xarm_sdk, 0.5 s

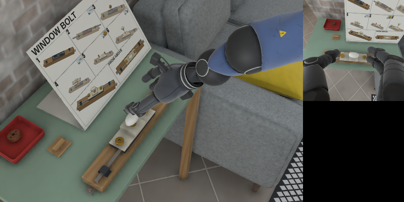R 618 -708 218, 64 -22 -73, -33 -95 0, 80, tips 0 -52 177, 15 50 178, -15 50 178. Base. Camera 466 -67 992, 12 -62 -77, -98 -19 0
arm.set_servo_cartesian([617.8, -707.6, 218.2, -180.0, -43.0, -19.0])
arm.set_gripper_position(445)
arm.move_thumb(0.0, -52.2, 176.7)
arm.move_index(15.2, 49.8, 178.3)
arm.move_middle(-15.2, 50.4, 177.8)
base.move(0.0, 0.0, 0.0)

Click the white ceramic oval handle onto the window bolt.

arm.set_servo_cartesian([618.5, -707.8, 219.7, -180.0, -42.1, -19.1])
arm.set_gripper_position(446)
arm.move_thumb(0.0, -52.0, 176.2)
arm.move_index(15.2, 50.2, 178.3)
arm.move_middle(-15.2, 50.6, 177.8)
base.move(0.0, 0.1, 0.0)
